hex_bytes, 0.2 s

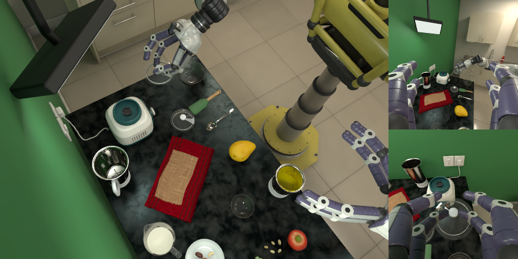R -102 1054 805, -70 59 -41, -50 0 86, 60, tips 29 -44 234, 29 42 234, -29 26 232, -29 -25 232. L 402 724 252, -75 7 65, 65 -8 76, 202, tips 29 117 235, 29 -117 234, -29 -117 234, -29 117 234. Camera 2122, 5 90 43, 100 -6 0

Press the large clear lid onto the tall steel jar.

94769E94E82C8087E6B3F8008008008008008008008008008008008008057FB7FE7FF800800000800800800800800800800800800800800800
